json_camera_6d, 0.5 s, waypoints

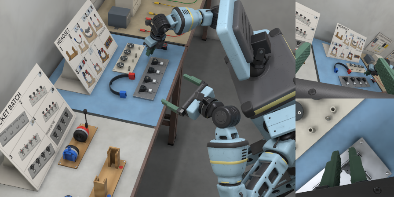R 10 -232 2227, -26 57 78, 68 -46 57, 15. L 97 -30 1497, -72 -42 55, 64 -71 29, 110. Base. Camera 1350, 3 -75 -66
{"right": {"position": [0.010, -0.232, 2.227], "rotation": [-0.686, -0.676, 0.271, 0.680, -0.462, 0.569], "gripper": 0.015}, "left": {"position": [0.097, -0.030, 1.497], "rotation": [-0.273, -0.564, -0.779, 0.638, -0.712, 0.293], "gripper": 0.110}, "base": [0.000, 0.000, 0.000]}

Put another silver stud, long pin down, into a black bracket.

{"right": {"position": [-0.057, -0.248, 2.258], "rotation": [-0.264, -0.655, 0.708, 0.964, -0.151, 0.220], "gripper": 0.015}, "left": {"position": [0.097, -0.030, 1.496], "rotation": [-0.272, -0.564, -0.779, 0.638, -0.712, 0.293], "gripper": 0.110}, "base": [0.000, 0.000, 0.000]}
